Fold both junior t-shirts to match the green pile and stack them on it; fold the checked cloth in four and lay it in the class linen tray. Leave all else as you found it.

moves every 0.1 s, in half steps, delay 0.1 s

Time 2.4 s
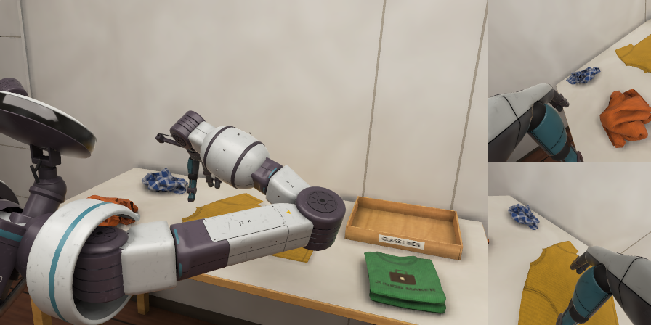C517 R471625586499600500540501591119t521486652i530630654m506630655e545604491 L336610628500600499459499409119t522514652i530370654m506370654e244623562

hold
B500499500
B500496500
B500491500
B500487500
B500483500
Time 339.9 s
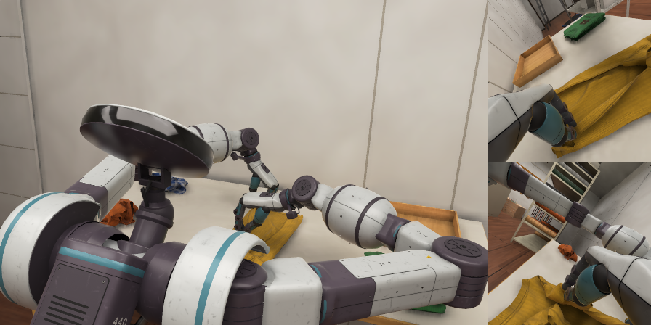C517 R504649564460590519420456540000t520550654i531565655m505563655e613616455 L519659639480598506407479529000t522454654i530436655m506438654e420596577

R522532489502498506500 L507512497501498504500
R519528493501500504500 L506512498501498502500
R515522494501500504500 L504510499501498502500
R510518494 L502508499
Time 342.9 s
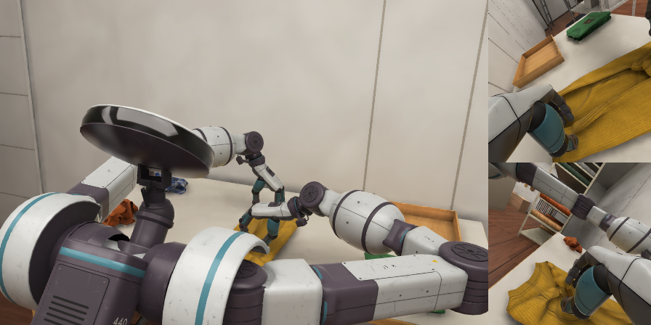C517 R512656560469594515416466541030t521532653i530583654m506584654e615616450 L524661636482598505405482527030t521467653i530417654m506417654e422598577

R522498491488500477500 L523498488497500486500
R525498488488500475500e497454510 L526500485496500484500
R532496487488502475500 L530496484495500483500
R535488484489506478500 L524490484496500484500
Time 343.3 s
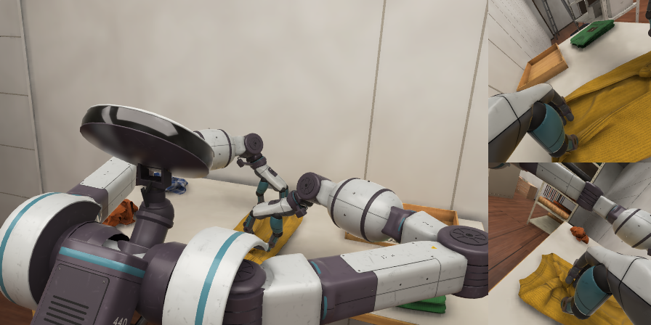C517 R518656558486599508411484543030t521533653i530583654m506584654e614608452 L530661634493600502404492527030t521467653i530417654m506417654e421600577

R535484484491510482500 L516482485497498488500
R532472483493516488500 L498466484497494493500
R527462482494520491500e505464470 L483450483499488496500e451466502
R522454480496524495500e506464465 L468440480499482498500e435450500
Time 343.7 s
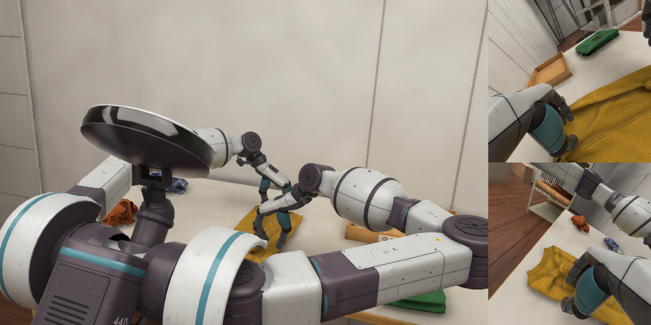C517 R526651554497600502415497552030t521533653i530583654m506584654e614601450 L532656630500600500403500524030t521467653i530417654m506417654e416600578

R519454482499528496500e504466466 L462438474500480500500
R513466484499526496500 L459452473500478500500
R508478488499524498500 L461468473500478500500
R503490492500524500500 L463482472497480499500
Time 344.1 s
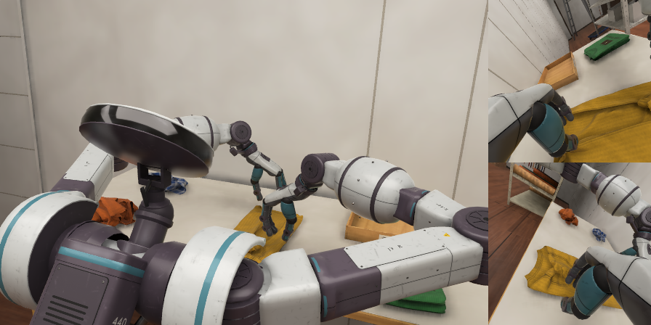C517 R530643550500600501427500568030t521533653i530583654m506584654e616594442 L524644625500600501400500508030t521467653i530417654m506417654e402589577

R500496496500522500500 L467488470497482499500
R499498492500520500500 L463490467500482500500
R499496492500522500500 L462490466500482500500e445466486
R499496492500522500500e500488489 L461490462498482501500e443464482
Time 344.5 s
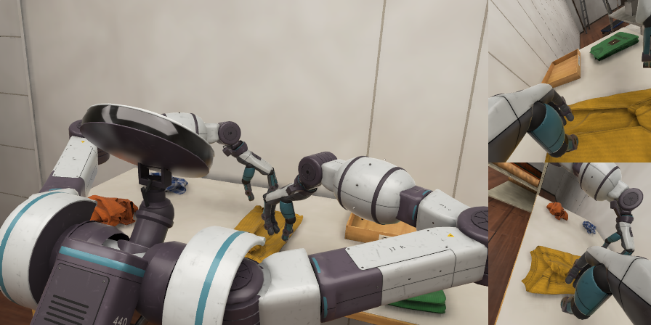C517 R530642549500600500439500579030t521533653i530583654m506584654e616592439 L516642618500600500400500494030t521467653i530417654m506417654e388584576

R499498492500520500500 L460492460498482501500e448468482
R497498493500520500500 L460492460500480500500e444468479
R497500493499520498500 L459496458500480500500
R499498492501518497500 L458494454500482500500e443490482
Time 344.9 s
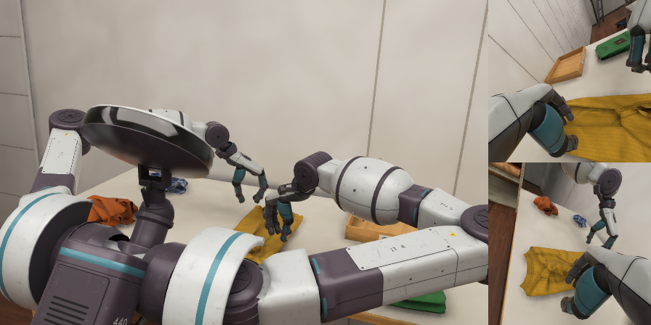C517 R529641547500600500453500588030t521533653i530583654m506584654e616590437 L507640609500600500402500479030t521467653i530417654m506417654e376576571

R499498492502518499500 L455496453498482501500e442504485
R497500493500520500500 L455496451498480501500e443516486
R496500491500520500500 L456496449500480500500e444528488
R496500491500518500500 L456498449500480500500e448532489
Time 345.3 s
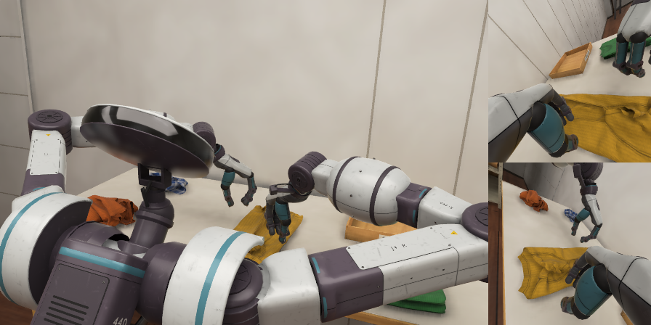C517 R529641545500600500466500594030t521533653i530583654m506584654e616589436 L498639598501600500406501465030t521467653i530417654m506417654e363576567

R497500493500516500500 L456498449498482501500e455512484
R497500493500514500500 L459500452499484503500e461504483
R498498494500512500500 L466498460501486502500e467510487
R498500494499508498500 L475502469498490501500e475516493
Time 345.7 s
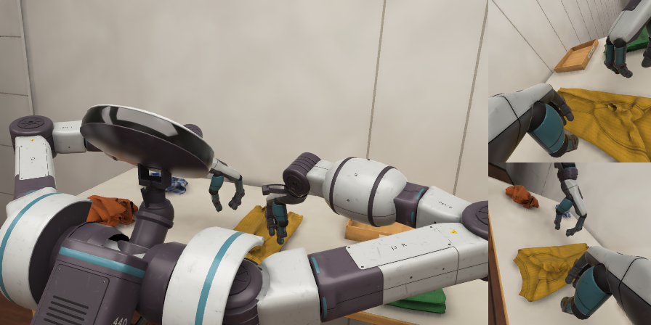C517 R528641543500600500477500597030t521533653i530583654m506584654e616588435 L489638587500600500412501452030t521467653i530417654m506417654e352580564

R499500498499506498500 L483500479498494501500e483514496
L491502489e493510499
hold
hold
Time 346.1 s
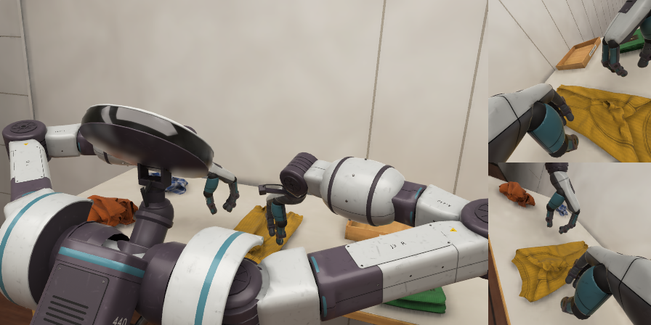C517 R528641543500600500481500598030t521533653i530583654m506584654e616587436 L486639583500600500414500449030t521467653i530417654m506417654e348583563

L503498501500500500500
L500500500
hold
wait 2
R491502499500504500500t500496500i500504500m500503500 L497500482500496500500t500505500i500496500m500496500
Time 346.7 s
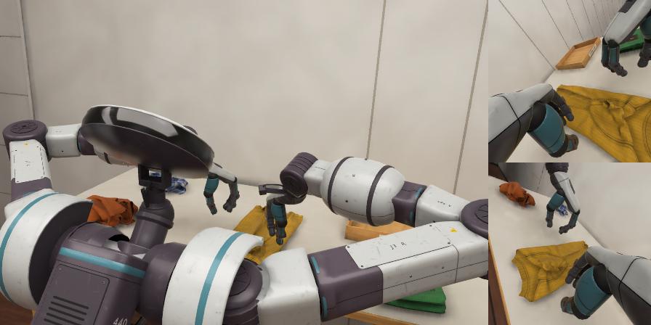C517 R528641543501600500481500598030t521533653i530583654m506584654e616587436 L486638583500600500414500449030t521467653i530417654m506417654e348583563

R480502499500508500500t500495500i500505500m500505500 L493502462500492500500i500495500m500495500
R473502498500512500500 L491504445500488500500
R469504497500514500500 L488508438500486500500e498488494
R471508497500512500500 L491514439500488500500
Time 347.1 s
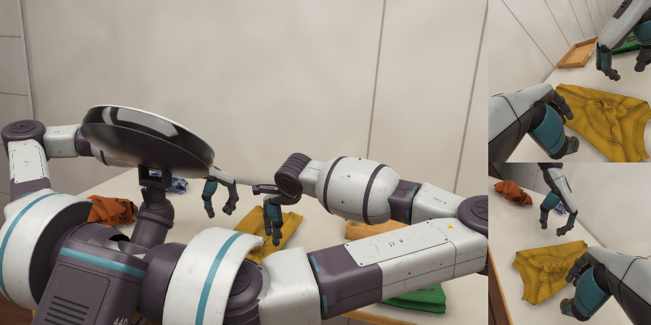C517 R524641542500600500486500599039t521528653i530587654m506588654e615586439 L485639576500600500417500444039t521472653i530412654m506412654e347583562

R471512499501510502500 L493518445500490500500
R476516499501510502500 L493522451499490503500
R478516500502510499500 L494522459499492503500
R482518499e492494523 L495526467500494500500
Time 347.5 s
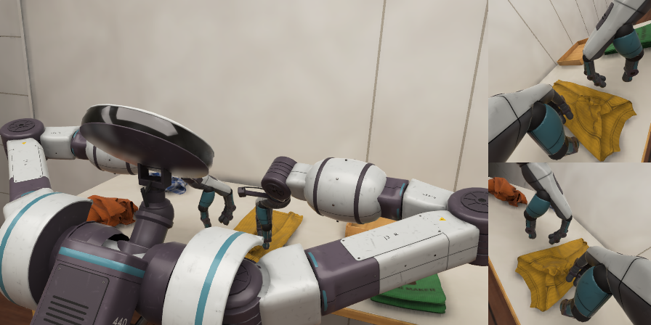C517 R518644542499600500495500600040t521528653i530588654m506588654e613585445 L483643564500600500422500437040t521472653i530412654m506412654e347582562

R482522499500504500500 L498530473500496500500e509504505
R485534500500504500500 L499538477500496500500e509504507
R489548500500504500500 L500546483
R494550500 L499548487498498501500
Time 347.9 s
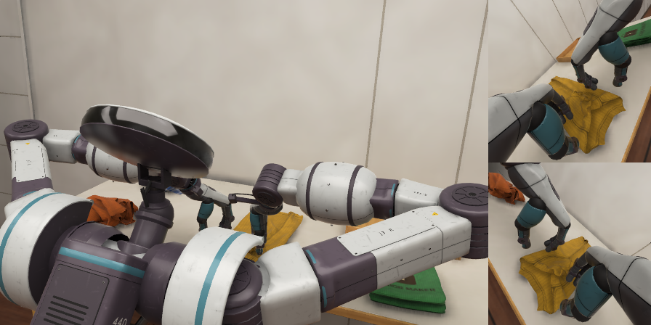C517 R515649542500600500499500600040t521528653i530588654m506589654e612585451 L482649558500600500425500434040t521472653i530412654m506412654e349583563

R496540500 L500540494
R497522499 L501522497
hold
hold
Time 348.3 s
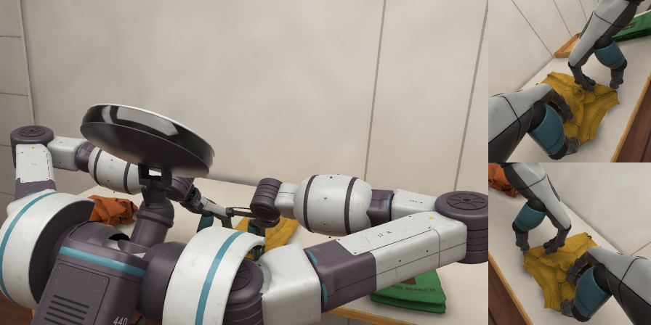C517 R514657542500600500500500600040t521528653i530588654m506589654e612590453 L482657556500600499426500433040t521472653i530412654m506412654e350587565

hold
hold
R500502500 L498502501
R500514500 L500514500
R501528502 L500528500
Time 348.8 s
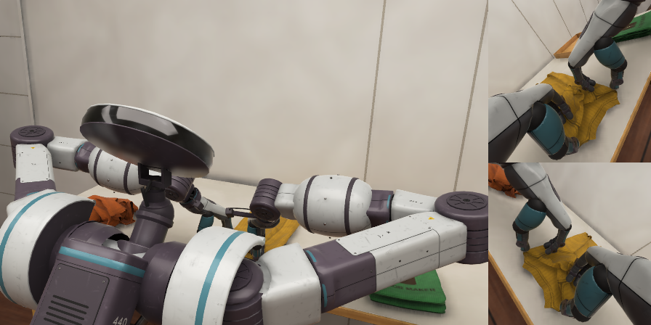C517 R513658542500600500500500600040t521528653i530588654m506589654e612590453 L482657556500600500426500433040t521472653i530412654m506412654e350587565

R501536502 L501536502
R501534502 L501534502
R500522500 L500522500
R500510500 L500510500
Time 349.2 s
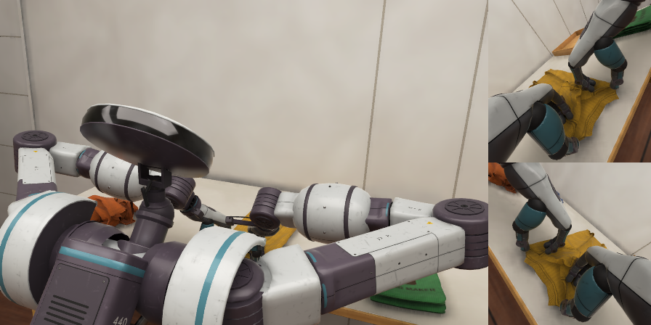C517 R513664542500600500500500600040t521528653i530588654m506588654e612594454 L482664556500600499426499433040t521472653i530412654m506412654e351592566

hold
L500506500m500500501
R500506500
Ri500501501 L500504500m500499501
Li500499501
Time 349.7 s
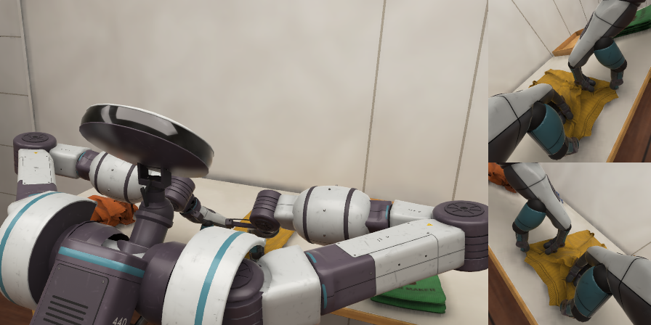C517 R513665542500600501500499600040t521528653i530588654m506588654e612595454 L482665556500600500426500433039t521472653i530412654m506412654e351592566

Rm500501501
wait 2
R501506502t500504500i500496500m500497500 L501506502t500498500i500504500m500503500
R502506506t500505500i500494500m500495500 L501506504t500496500i500506500m500505500
R503506507i500494500m500495500 L502506506
R502506506t500504500i500494500m500495500 L503506507t500497500i500506499m500505500
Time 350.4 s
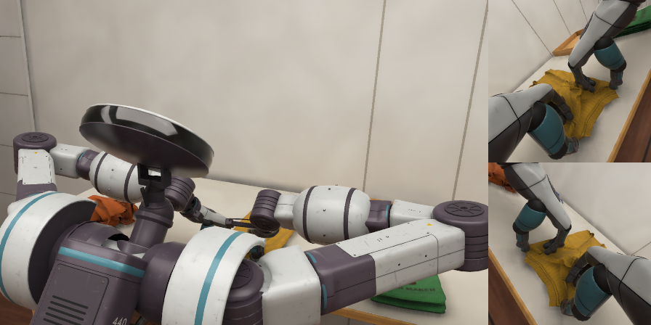C517 R513665542500600501500499600034t521530653i530585655m506586654e612595455 L483664556501600500426501433036t521471653i530415655m506414654e351592566

R504506505t500504500i500494500m500495500 L505506507t500497500i500506499m500504500
R505506507t500504500i500494500m500495500 L505504507i500505500m500504500
R505506507t500504500i500493500m500495500 L503504507t500497500m500504500
R503506507t500504500i500494500m500495500 L502506506t500496500i500504500m500504500
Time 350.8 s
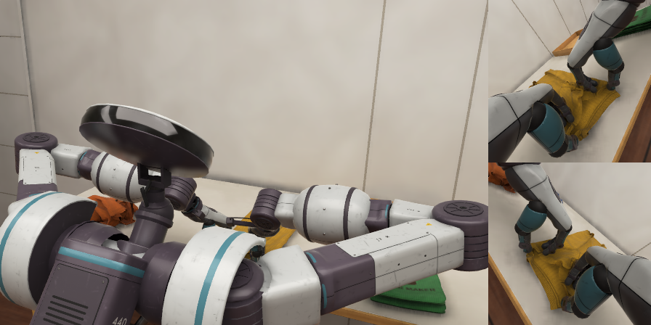C517 R514664544500600501500499600024t521535653i530578655m506580654e612595455 L484665558500600500425500433026t521467653i530421654m506420654e352592567

R503506507t500504500i500493500m500495500 L502506506i500504500m500504500
R505506507t500504500i500493499m500495500 L503506507t500496500i500504500
R505506507t500505500i500493499m500495500 L503506507t500496500i500504500m500504500
R505506507t500505500i500493500m500495500 L503506507t500496500i500504500m500503501
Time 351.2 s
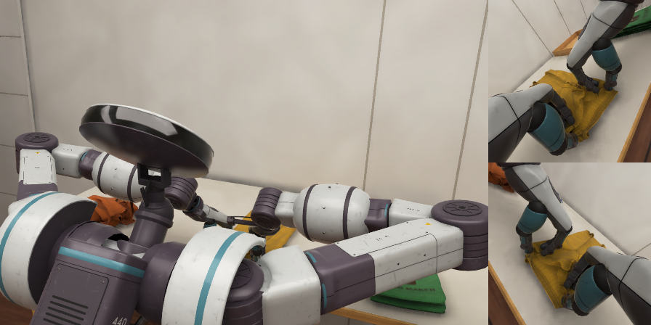C517 R514664545500600501500499600013t522539653i530571655m506574654e612595456 L484665559500600500425500433017t522464653i530426654m506425654e352593567

Rt499506500i500495500m500495500 Lt500496500i500504500m500503501
Rt499506500i500494500m500495500 Lt499495500i500503501m500504501
R501506502t499506500i500495499m500495500 Lt499495500i500504500m500504500
Rt500507499m500494500 L499506503t499495500i500505500m500505500
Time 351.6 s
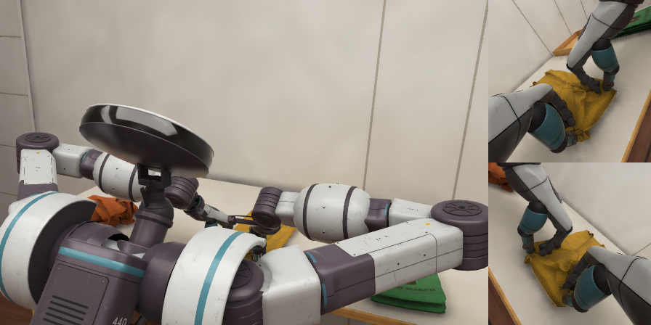C517 R515664546500600501500499600003t522543654i530565655m506568655e612595456 L485664560500600500425500433009t522460653i530431655m506429654e352593567

Rt500504499m500494500 Lt500494500i500506500m500505500
R502504499t500508498i499495499m500498499 Lt500494500i499506500m500505500
Rt501516495i499490496m500496497 Lt500493500i499506499m500506500
Rt501523492i499486494m500494496 Lt499493499m500506499
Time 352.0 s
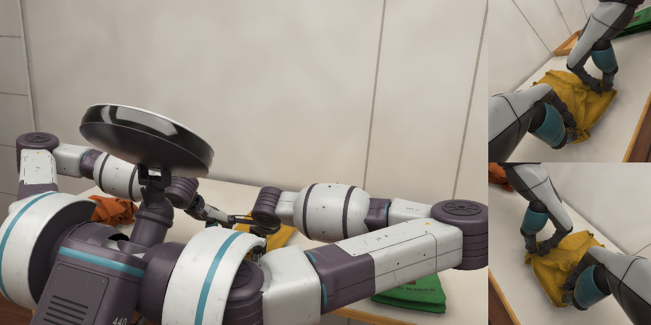C517 R515664546500600501500499600000t522543655i530563655m506565656e612595456 L485664560500600500425500433001t522456654i530435656m506434655e352593567

Rt502525492i499484494 Lt500493498i500506498m500502499
Lt501485495i500510496m500505497
Rm501494497 Lt502478493i499514495m501506497
Lt502475492i499515494m501507497
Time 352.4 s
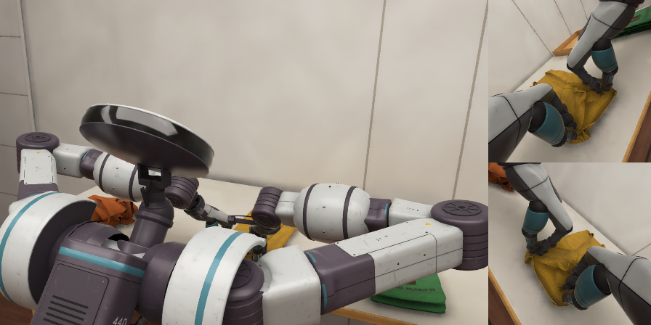C517 R515664546500600501500499600000t522545654i530563655m505564654e612595456 L485664560500600500425500433000t522455654i530437655m506437654e353593567

hold
hold
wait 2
R501496504 L501498504
R503486507497500499500 L503486507
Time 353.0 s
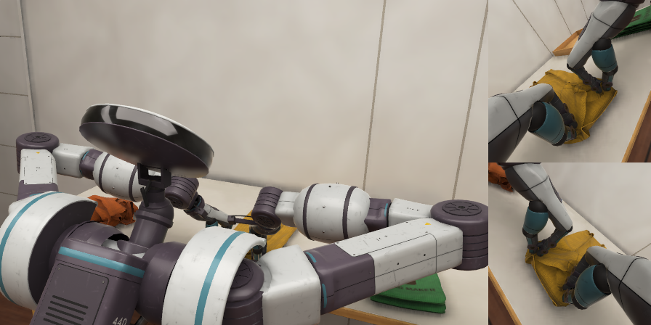C517 R515664546500600500500500600000t522545655i530563655m506564654e612595456 L485664560500600500426500433000t522453654i532437655m506439654e352592567

R505472513496500500500 L503474512499500503500
R507460517496502500500 L504462516498500505500
R509454518496502500500 L507456519497500503500
R511454522496500500500e493470505 L509454522497500503500e509468496
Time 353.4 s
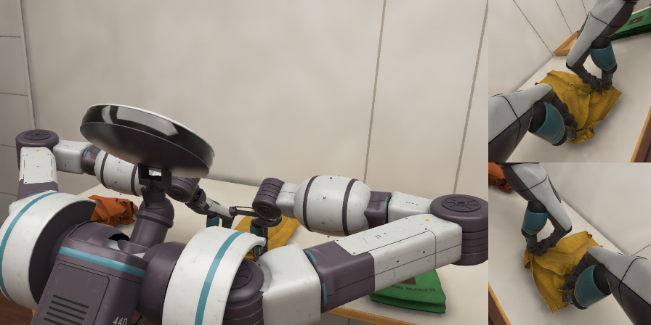C517 R516659548500600498500502600000t522545655i530563655m506563654e611592457 L485659562498600499426498433000t522453654i532437655m506439654e353590567

R510456526494500500500e492470507 L508456525497500503500
R511458528494500500500e491474510 L511456528497500503500
R513458532496500500500e493478509 L515458531497500503500
R513460533496500500500e492480512 L515460533496500506500
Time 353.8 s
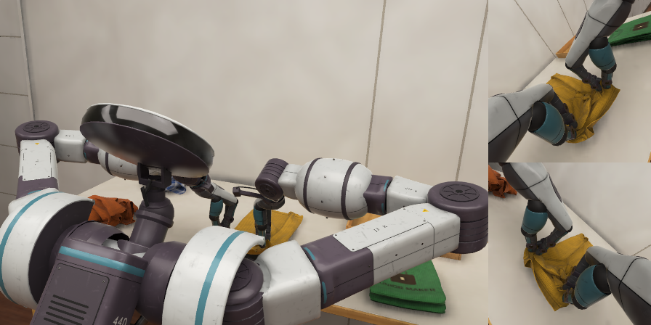C517 R518649554500600494501506600000t522545655i530563655m506563654e609586458 L487649567496600496426495433000t522453654i532437655m506439654e355583566

R514460535496500500500e489480515 L517460536
R515462537496500500500e490484517 L517464536497500503500
R516468539494500500500e489486520 L516468539495500504500
R516472541494500500500e486484523 L518470540498500505500
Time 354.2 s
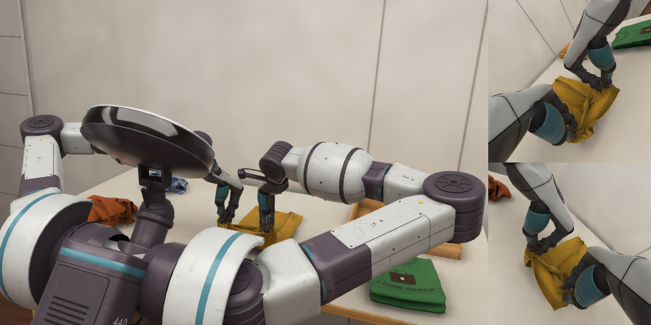C517 R521641561500600490501510600000t522545655i530563655m506563654e607582461 L490641575493600494426490434000t522453654i532437655m506439654e359579567

R518478540496500500500e486488523 L518478540498500505500
R518478540496500500500 L518478540497500503500
R517480543496500500500 L517480543497500503500
R518482545496500500500 L520482544497500503500
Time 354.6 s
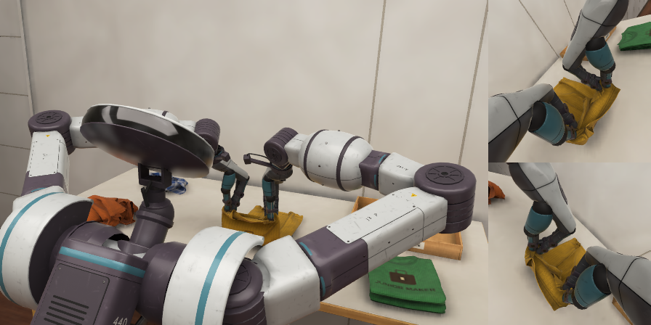C517 R525635570500599486500514599000t522545655i530563655m506563654e604579466 L494635584489599491426486434000t522453654i532437655m506439654e365577568

R519484546496500500500 L521486546497498503500
R521488547496500500500e480492532 L521488547497498503500
R521490546496500500500e481492529 L521490546497500503500
R519492542496500500500e483498528 L519492542500500504500
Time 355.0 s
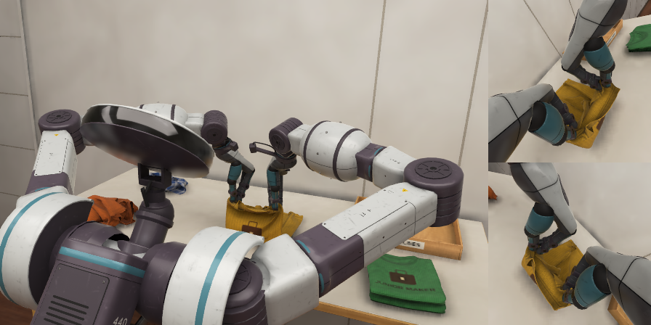C517 R529632580500598482500518598000t522545655i530563655m506563654e601578473 L498632593487598488427482434000t522453654i532437655m506439654e371576570

R513494533e484498526 L515494533499500503500
R510498524 L510496524
R504500511500500500500 L504500511
hold
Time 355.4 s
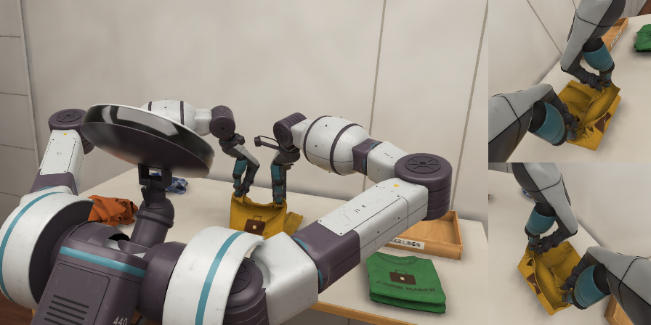C517 R532630587500598479500521598000t522545655i530563655m506563654e598578478 L501631601485598486427479435000t522453654i532437655m506439654e377576572

L500500500501500502500
hold
hold
hold
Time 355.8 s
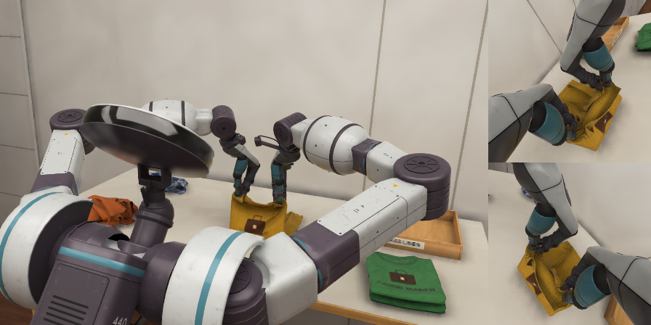C517 R532630588500598479500521598000t522545655i530563655m506563654e598578478 L501631601484598486428479434000t522453654i532437655m506439654e378576572

hold
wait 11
R502494506 L502492506
R504486511497500499500 L505486513498500501500
R507480519 L510480520
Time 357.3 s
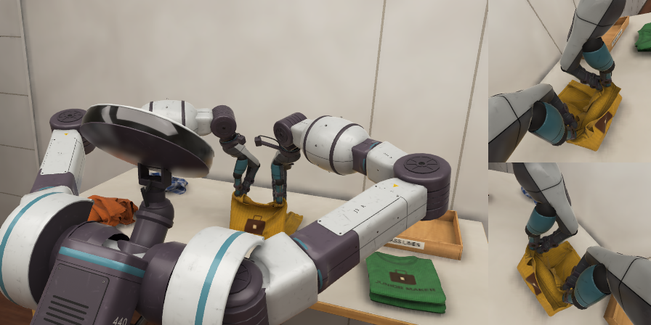C517 R532630588500598479500521598000t522545655i530563655m506563654e598578478 L502630602484598486428479434000t522453654i532437655m506439654e378576572

R510478526 L512478525498500501500e524488501
R515480531497500499500 L515478531498500501500e526486500
R513482533 L516482535498502501500
R514490535497500499500 L517490536497502503500
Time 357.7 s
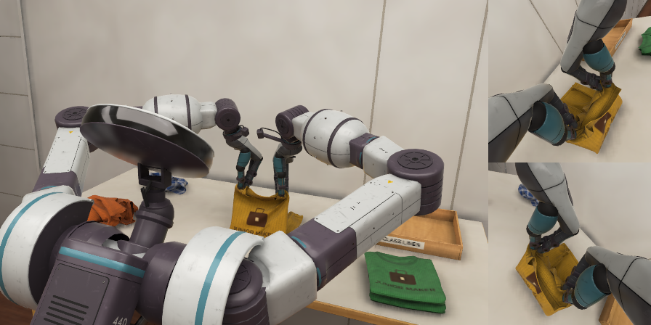C517 R535626593500597477500523597000t522545655i530563655m506563654e595576482 L504625607483597485428477435000t522453654i532437655m506439654e382574572

R514500535496500500500e482500525 L517500536497500503500
R517510536e481500527 L518510538497498503500
R516516539496500500500 L516516539
R516522539496500500500 L516520539499500503500
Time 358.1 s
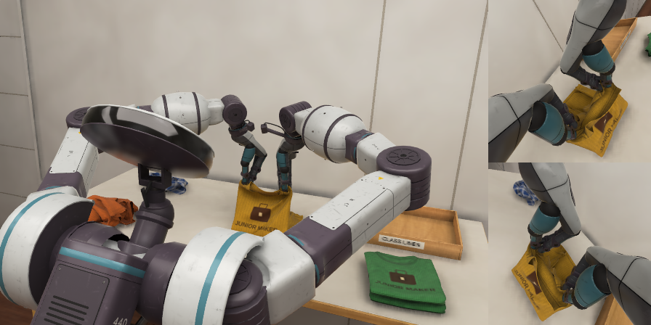C517 R538625601500597474500526597000t522545655i530563655m506563654e590576487 L508625615481597482428474436000t522453654i532437655m506439654e390575573

R516528539496500500500 L515528537498500505500
R515530537496500500500 L517530536498500505500
R514530535496500500500 L518530534497500503500e538510504
R513528533497500499500e478512530 L513530533499500503500
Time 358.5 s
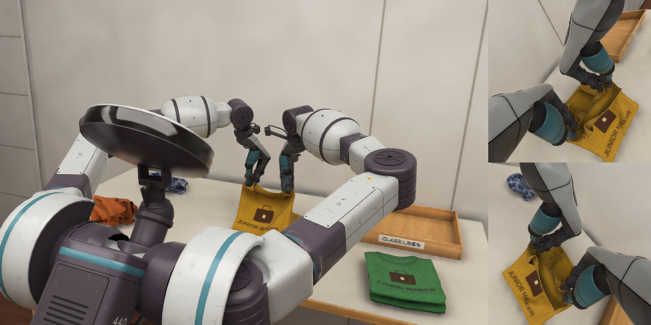C517 R541631609500595470500530595000t522545655i530563655m506563654e586580495 L511630623478595480429470436000t522453654i532437655m506439654e398579575

R513530532497500499500e479510528 L513528532499500503500
R512530530497500499500 L513532532499500503500
R510532530497500499500 L514534529499500503500
R511538528496500500500 L511540528499500503500
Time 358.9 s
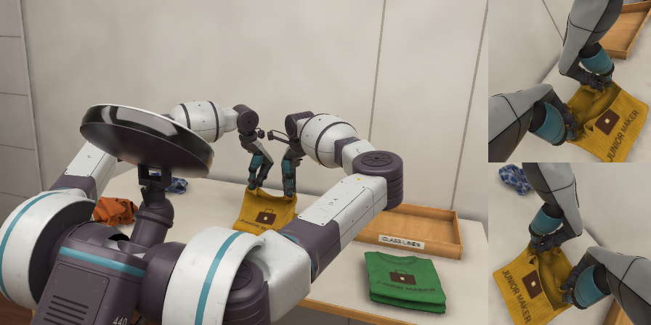C517 R544637616500594467500533594000t522545655i530563655m506563654e581583501 L514637630476595478430467437000t522453654i532437655m506439654e406581576

R511538528 L511536528499500503500
R510538526497500499500 L510538524499500503500
R506538521 L510538520499500503500
R505540517498500501500e485516517 L507540519499500503500
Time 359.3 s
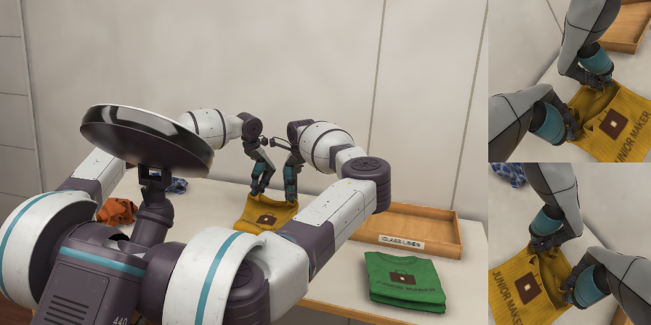C517 R546645622500593464500536593000t522545655i530563655m506563654e576589507 L516645636474594476430465438000t522453654i532437655m506439654e413587577

R507540517 L507540517
R506538515499500498500 L505538513e516516502
R504534511499500498500 L503534512500500500500e513510501
R503524507 L503524507
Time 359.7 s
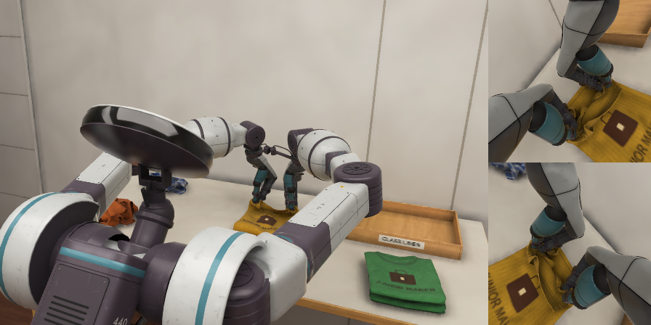C517 R548654626500593463500537593000t522545655i530563655m506563654e573593510 L517654640473593475431463438000t522453654i532437655m506439654e417592577

R501520504 L501518504500500500500
R501508502 L501508502
L500504500
hold
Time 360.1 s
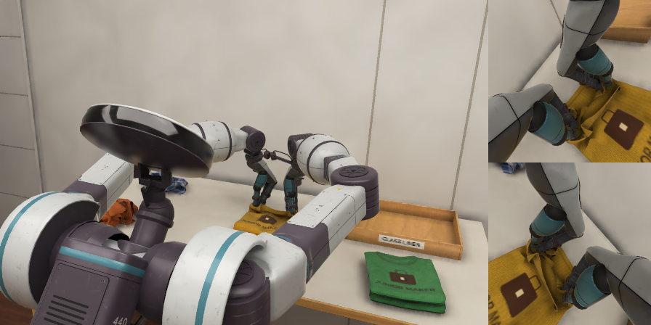C517 R548658627500593463501537593000t522545655i530563655m506563654e572595511 L518658641473593475431463438000t522453654i532437655m506439654e419594577

R500500500
hold
hold
hold
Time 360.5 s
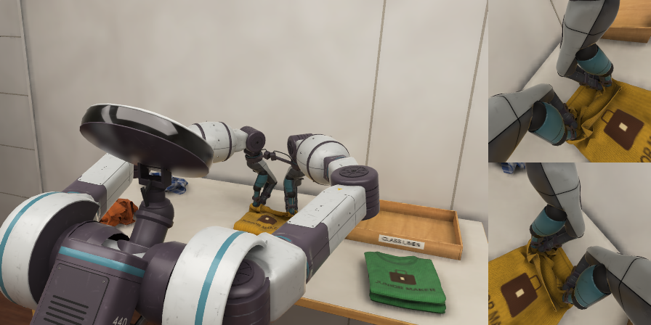C517 R548658627500593463501537593000t522545655i530563655m506563654e572595511 L518658641473593475431463438000t522453654i532437655m506439654e419594577

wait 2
R501500504i499485494 L503500503t502478492
R500500506t501515494i499493497m500501499 L506500504t501486494i497507497m500498499
R500498511t500500497i499510501m500512500 L509500505499500503500t500502498i499491500m500487501
R500498511t499488499i499518501m500514500 L507498508t500513499i498482501m500483501
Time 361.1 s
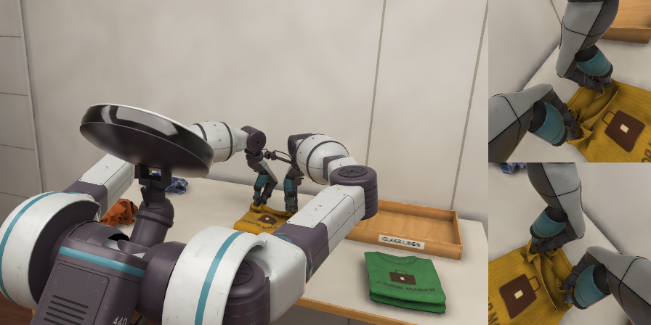C517 R548658628500593463500537593000t522546654i531564655m506565654e571595512 L518658641473593475431463438000t521453654i531436655m506437653e420594577

R500496511498500501500t500485500i500519500m500517501 L507496508t501516500i499480499m500484500
R501496508i500514499m500512501 L507494506i499485499m500488500
R502494506t500495501i500505499m500506501 L503494503503500501500t500506500i500494499
R501492504501502497500t500499500 L501492502t500501500i500499500
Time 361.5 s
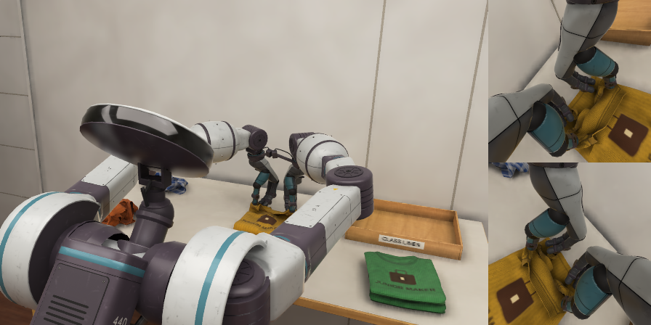C517 R548657630499593463499537593030t521533653i530583655m506583654e569596513 L520657643473593474431462439029t522467653i530417654m506418654e423595576

R501488502 L501490504504500500500
R501488502501500497500 L501488504
R501486502 L501488502
R503486501502500499500 L499486503504500499500
